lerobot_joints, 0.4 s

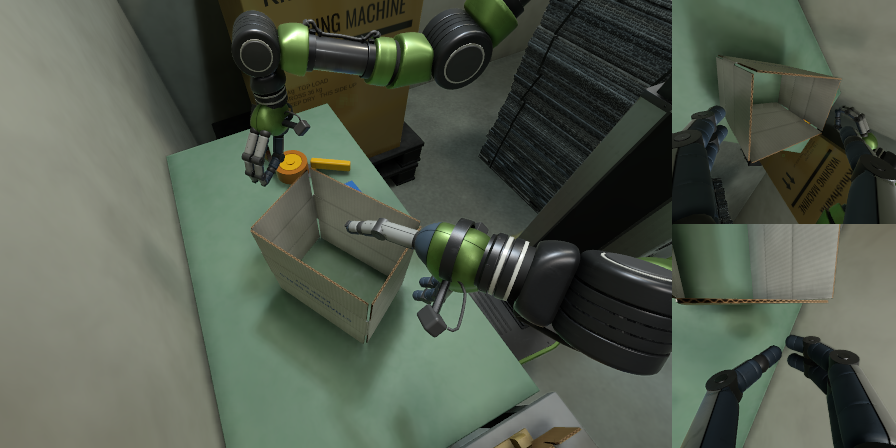R joints 12 33 72 1 -107 -53, 709 -273 1094, 45 45 -77, 59 50 64, 5, tips 0 -11 145, 12 10 146, -12 10 146. L joints -5 5 113 57 -62 134, 577 25 1167, 31 -53 -79, 51 -61 61, 126, tips 0 72 146, 12 -71 147, -12 -71 147. Torso joints 808. Base. Camera 700 182 1553, -16 -53 -84, -93 36 -5
{"right_j1.pos": 11.6, "right_j2.pos": 33.4, "right_j3.pos": 72.2, "right_j4.pos": 0.9, "right_j5.pos": -107.4, "right_j6.pos": -53.5, "right_grip.pos": 4, "right_thumb_x.pos": 0.0, "right_thumb_y.pos": -11.3, "right_thumb_z.pos": 145.2, "right_index_x.pos": 11.5, "right_index_y.pos": 10.3, "right_index_z.pos": 146.5, "right_middle_x.pos": -11.5, "right_middle_y.pos": 10.5, "right_middle_z.pos": 146.5, "left_j1.pos": -4.9, "left_j2.pos": 4.6, "left_j3.pos": 112.5, "left_j4.pos": 57.5, "left_j5.pos": -62.3, "left_j6.pos": 134.5, "left_grip.pos": 100, "left_thumb_x.pos": 0.0, "left_thumb_y.pos": 72.5, "left_thumb_z.pos": 145.7, "left_index_x.pos": 11.5, "left_index_y.pos": -71.1, "left_index_z.pos": 146.7, "left_middle_x.pos": -11.5, "left_middle_y.pos": -70.9, "left_middle_z.pos": 146.6, "t1.pos": 807.9, "forward.pos": 0.0, "left.pos": 0.0, "turn_left.pos": 0.0}

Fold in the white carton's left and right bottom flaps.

{"right_j1.pos": 9.9, "right_j2.pos": 41.1, "right_j3.pos": 60.5, "right_j4.pos": 6.4, "right_j5.pos": -105.1, "right_j6.pos": -51.0, "right_grip.pos": 4, "right_thumb_x.pos": 0.0, "right_thumb_y.pos": -12.0, "right_thumb_z.pos": 145.4, "right_index_x.pos": 11.5, "right_index_y.pos": 10.8, "right_index_z.pos": 146.6, "right_middle_x.pos": -11.5, "right_middle_y.pos": 10.2, "right_middle_z.pos": 146.7, "left_j1.pos": -5.5, "left_j2.pos": 4.7, "left_j3.pos": 112.3, "left_j4.pos": 57.2, "left_j5.pos": -61.8, "left_j6.pos": 134.6, "left_grip.pos": 100, "left_thumb_x.pos": 0.0, "left_thumb_y.pos": 71.6, "left_thumb_z.pos": 145.7, "left_index_x.pos": 11.5, "left_index_y.pos": -70.6, "left_index_z.pos": 147.3, "left_middle_x.pos": -11.5, "left_middle_y.pos": -71.1, "left_middle_z.pos": 146.6, "t1.pos": 807.9, "forward.pos": 0.0, "left.pos": 0.2, "turn_left.pos": 0.0}
